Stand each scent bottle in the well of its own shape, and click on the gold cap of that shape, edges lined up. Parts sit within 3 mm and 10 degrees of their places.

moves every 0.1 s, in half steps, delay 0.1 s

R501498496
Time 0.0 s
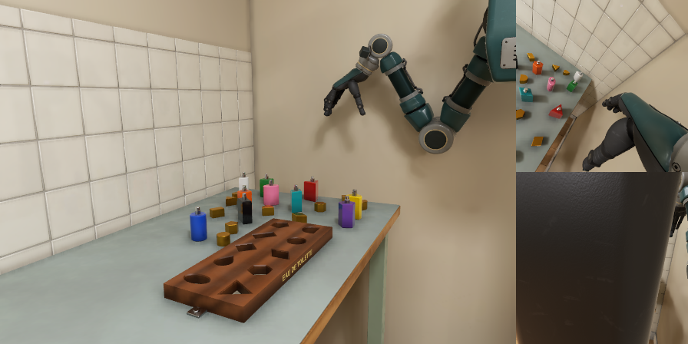C511 R567510554500600499415500552096t515488623i521606624m504606625r487607622l472604602e635528536

hold
Ri501500500r500489501l500498501
R500500497i502500500m501500500r500458494l502476507
Ri502500500m502500500r502437467l506446496
Rm502500500r503449447l507439468
Rr502477457l505461455
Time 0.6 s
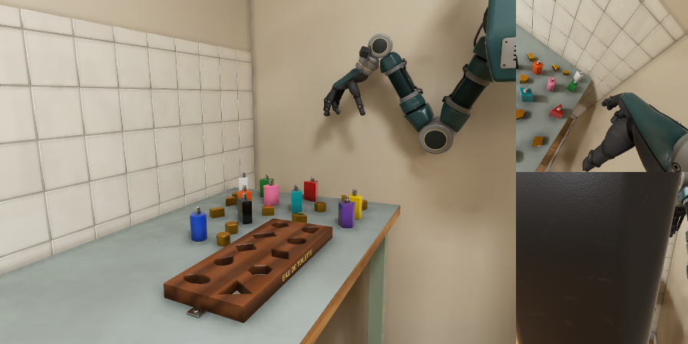C511 R567510554500600499415500552096t515488623i523605624m505606625r488563613l474577609e635528536

Rl501489465
Rr500500496l500500486
Ri501498501r500501495l500501493
R500502484t500506501i500491501m500494500e506502502
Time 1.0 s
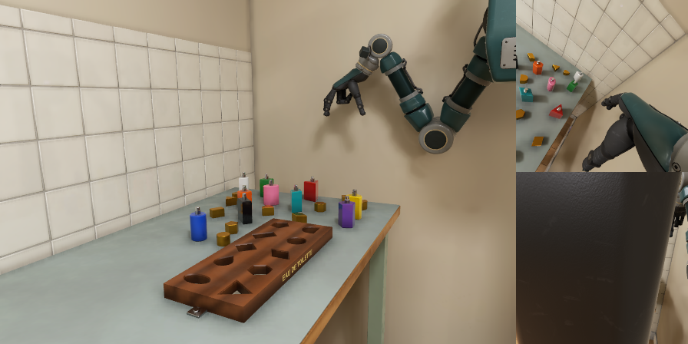C511 R567510554500600499415500552096t515488623i523606624m506606625r490540571l478538563e635528536

R499510462t500511501i500486501m500488500e516504503
R495526435500504500500t500511501i500488500m500488500e520512489
R492540411501506498500t500512500i500490500m500488500e522520472
R490550399503506500500t500513500i500489500m500488500e525520474
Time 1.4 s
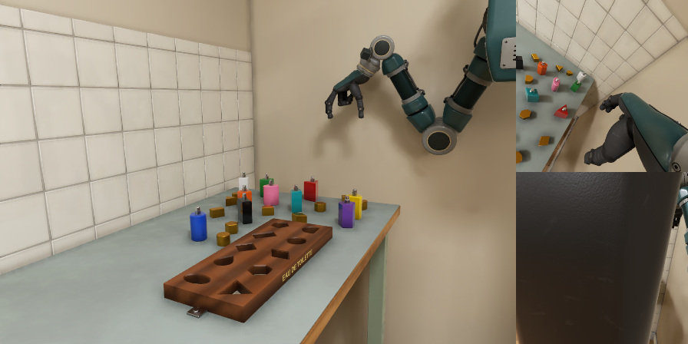C511 R567513548500600499415500553081t515498624i523592626m506596625r490540566l478539559e637529535

R490554396502506501500t500512500i500496500m500489500e523520470
R492554400500506500500t500506500i500496500m500495500e518516476
R492554400498508499500t500501500i500499500m500499500e511512475
R492556400500508500500t501513499i500492499m500494499r500500498l501501499e509514463
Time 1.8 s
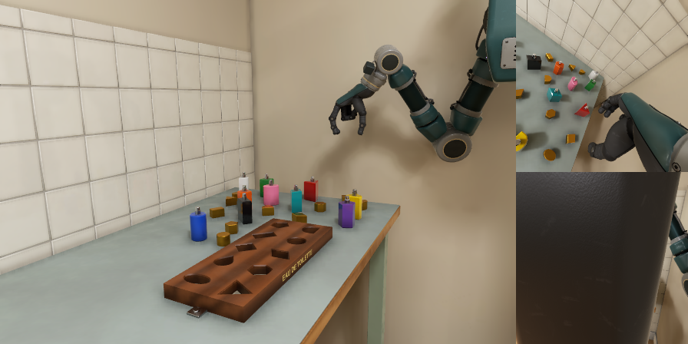C511 R565524526500600500418500557058t515511624i523584626m506583625r490540566l478539559e641533529

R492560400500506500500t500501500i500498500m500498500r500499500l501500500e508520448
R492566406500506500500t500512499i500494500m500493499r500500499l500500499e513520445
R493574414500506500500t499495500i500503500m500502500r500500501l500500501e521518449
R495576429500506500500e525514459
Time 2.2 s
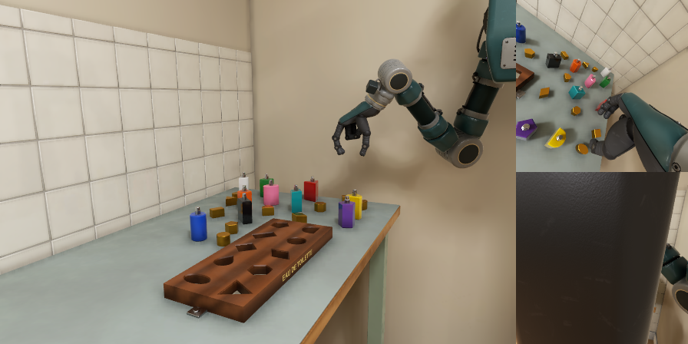C511 R563539504500600500422500562044t515519624i523578625m506578625r490540565l479539559e645538517

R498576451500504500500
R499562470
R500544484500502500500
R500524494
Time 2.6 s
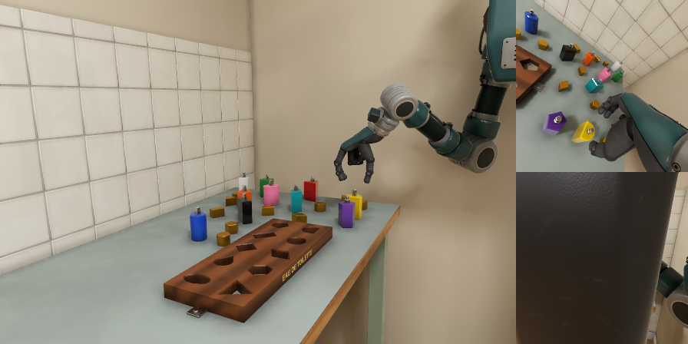C511 R562552495500600500423500564053t515513624i523582625m506582625r490540566l479539560e649539513

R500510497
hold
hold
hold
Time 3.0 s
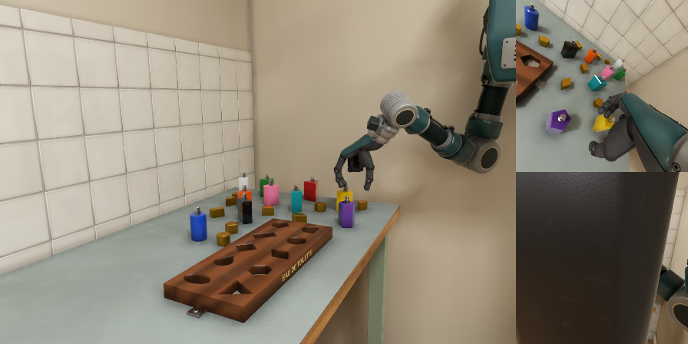C511 R562555494500600500424500565054t514513624i523582625m506582625r490540566l479539560e650539512

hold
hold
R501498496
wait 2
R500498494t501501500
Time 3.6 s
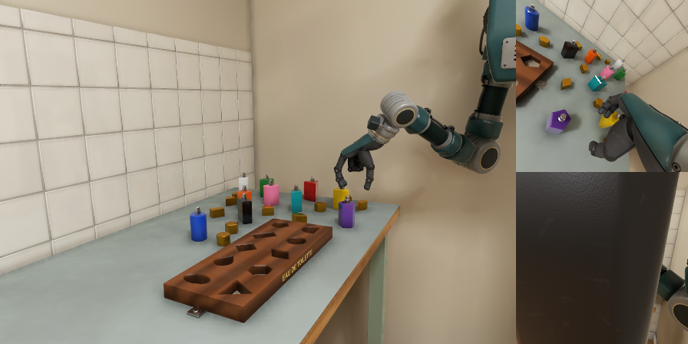C511 R562555494500600500424500565054t514513624i523582625m506582625r490540566l479539560e650539512

R493494486500496500500t501502500i500499500
R488488474500490500500t501512499i500495500m500495500r500500498l500500499
R480490456500482500500t500502500i500498500m500498500r500500499l501500500
R472494441499474502500t500507500i500496500m500496500
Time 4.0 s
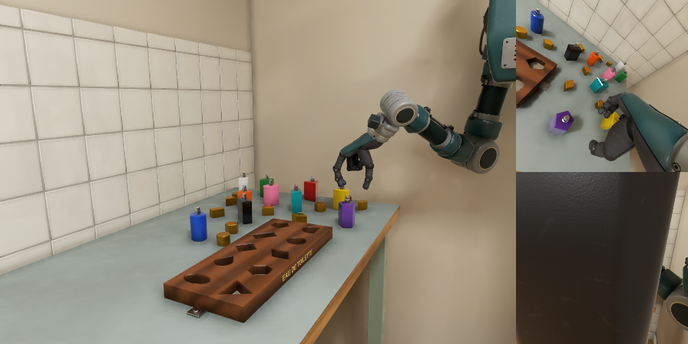C511 R561554492500600500422500562049t515516624i523580625m506581625r490540566l478539559e648539511

R470500440499472502500t500495500i501500500m500500501r500500501l500500501e470494495
R475502449500476500500t500496500
R483506464500484500500i500501500m500501500
R490508478
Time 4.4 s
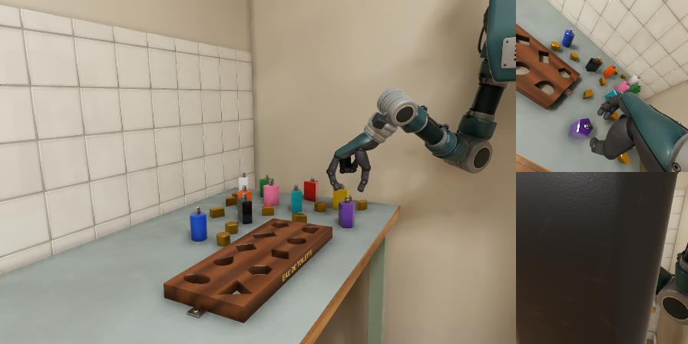C511 R555553480500600500412500547046t515517624i524578625m506578626r490540566l478539560e642538509

R498506487499498502500
hold
R501500498
hold
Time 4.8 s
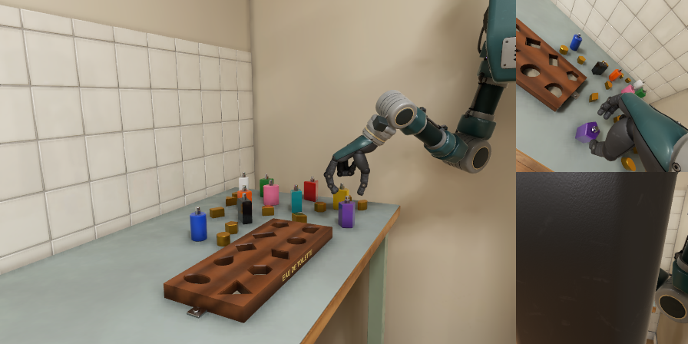C511 R554555477499600499410500544048t515515624i524578625m506579625r490540566l478539560e642538508

hold
hold
R501516498
R501536498
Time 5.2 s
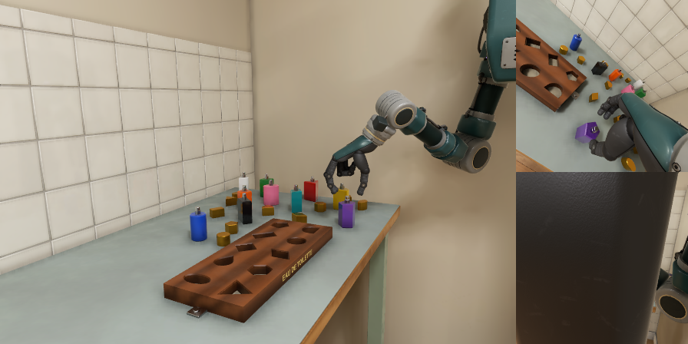C511 R553555478499600499410500544048t515515624i524578625m506579625r490540566l478539560e641538508

R501548498
R501550498501500498500t500503500i500497500m500497500
R503540500t500508500i500492500m500492500
R501526498500500500500t500512500i500488500m500488500
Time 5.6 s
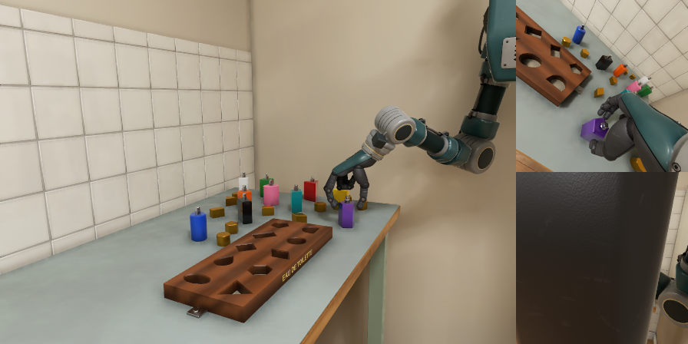C511 R554565478501600500410501544045t515516624i524577625m506577625r490540566l478539560e645539509

R500512500t500511500i500488500m500488500
Rt500509500i500488500m500488500
R501500498t500504499i499499499m500499499r500500499l501500499
Rt501516496i498496498m500495497r500500497l501500497
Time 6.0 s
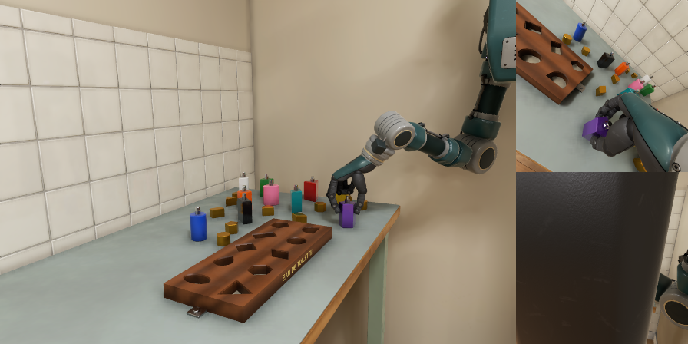C511 R553567478500600499410500544030t515522625i525566626m506567627r490540566l478539560e646539509

Rt502527491i498491496m500491494
Rt503527491i498488496m500488495r500500497l501500497
Rt503528491i498485496m500485495r500500497l501500497
Rt502527491
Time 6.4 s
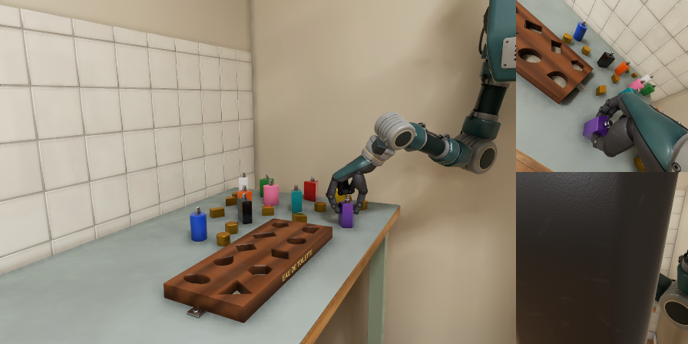C511 R554567478500600499410500544028t515525624i524568625m506569625r490540563l479539556e646539509

Rr500500497l500500498
Rr500500497l500500498
R500496497
R495480496500498500500r500501497l500501498
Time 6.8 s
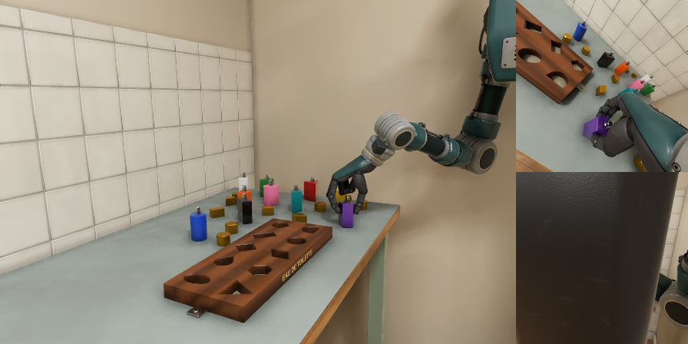C511 R554567478500600500410500544028t515525624i524568625m506568625r490540559l479539553e646539509

R488460492500496500500e473494503
R463448484500486500500
R436448476500476500500
R414462471500468500500r500501499l500501499e410470515
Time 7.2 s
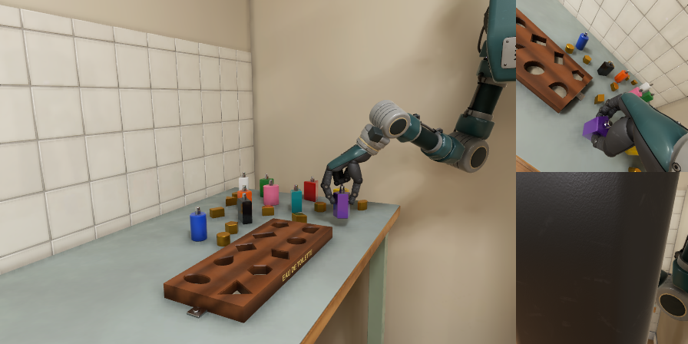C511 R548559476500600499407500537028t515525624i524568625m506568626r490541557l479540552e640538509

R407478467500462500500e397452543
R406490468500460500500e392436560
R409494471500460500500r499502499e396426555
R414498471497466500500e408426539
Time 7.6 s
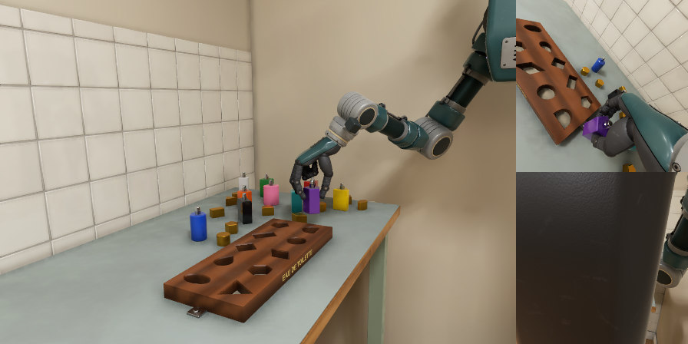C511 R528555469501600500401501510028t515525624i524568625m506568626r490542556l478541551e619528516

R420500473497470500500e419428520
R435504478499478502500e435438507
R451506484499488502500e453452499
R474512490499494502500e474472499
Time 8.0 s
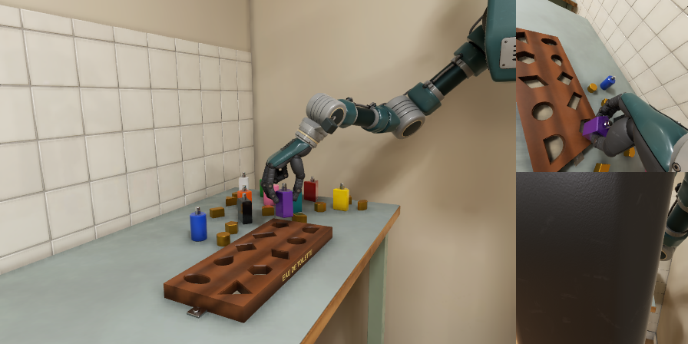C511 R512556464501600500400501490028t515525624i524568625m506568626r490543556l478541551e599511520

R493516496e489488504
R503512500e499498504
Re500500503
hold
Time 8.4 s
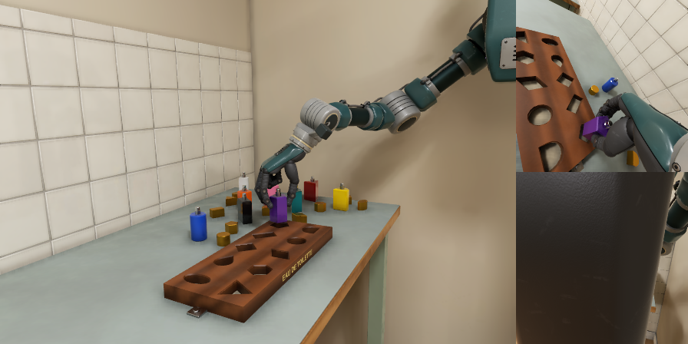C511 R510558463501600500401501489028t515525624i524568625m506568626r490543556l478541551e598510521

R501500498
R501500498
R504502498e496494502
R505506497e493490505
R504516498e489486506
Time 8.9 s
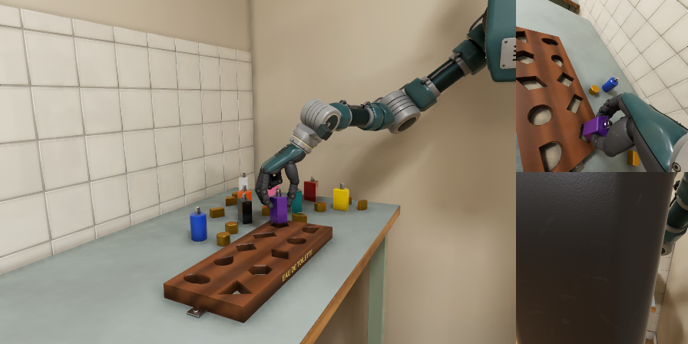C511 R511559463501600500401501489028t515525624i524568625m506568626r490543556l478541551e598510521

R501524498e489486504
R500524500e490488502
R501520498e492492501
hold
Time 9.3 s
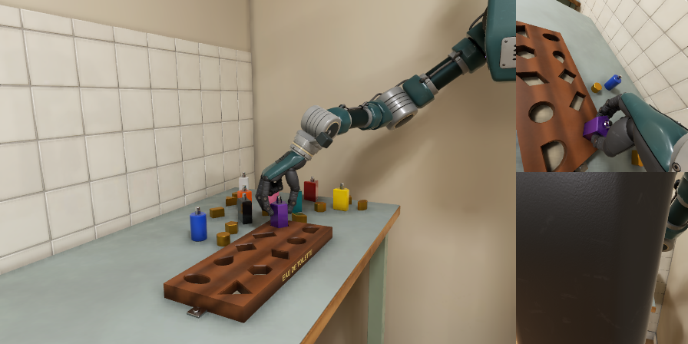C511 R511563463501600500401501489028t515525624i524568625m506568626r490543556l478541551e597507523

hold
R501498498500500500500
hold
hold
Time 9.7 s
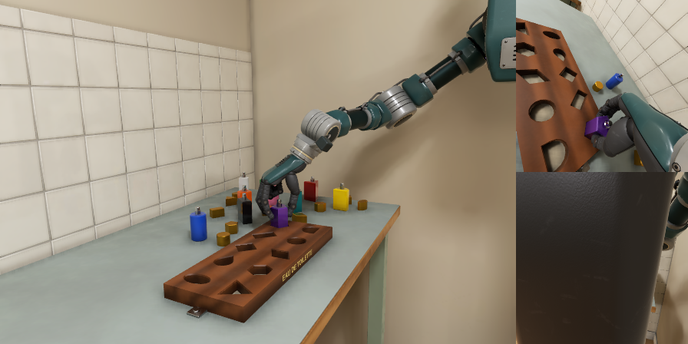C511 R511565463501600500401501489028t515525624i524568625m506568626r490543556l478541551e596507523

hold
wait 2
R504500498
hold
hold
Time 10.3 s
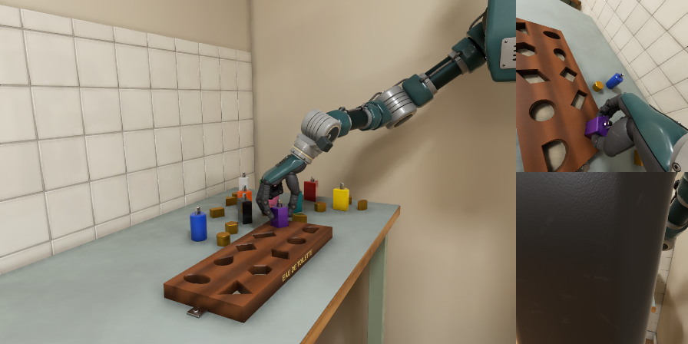C511 R511565463501600500401501489028t515525624i524568625m506568626r490543556l478541551e596507523

R501498498
Rt501514496i499493498m500492497
R501496498t500501500i500499500m500499500e493490502
Rt500499500i500501500m500501500e490484505
Rt500499500i500502500m500502500
R501488498t500499500i500502500m500502500e491486508
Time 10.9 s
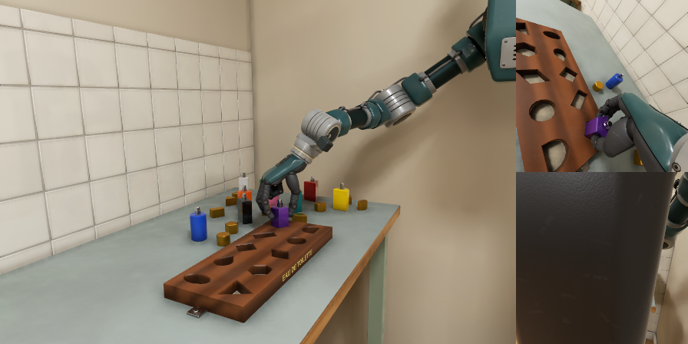C511 R511565463501600500401501489031t515522624i524569626m506569626r490543556l478541551e595505523

R501472498t500498500i500503500m500503500e491482511
R501452498t500493500i500507500m500508500r500498504l500500502e491480513
R503438500t500494500m500506500r500499504l500499503e491476516
R503440500502500501500t500501500i499500500m500500499r500499503
